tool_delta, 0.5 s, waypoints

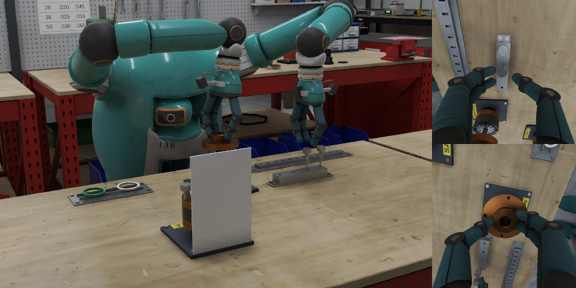R 6 324 1330, -11 99 -11, -65 1 76, 35, tips 0 -25 145, 12 27 146, -12 26 146. L 223 354 1380, 0 100 0, 44 0 -90, 27, tips 0 23 145, 12 -22 147, -12 -22 147. Base. Camera 1320, 0 26 97, 100 2 0

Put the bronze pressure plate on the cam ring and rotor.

R495502506500499500485t500525490i500480493m500481494 L499500500t500500500i500500500m500500500 B500500500
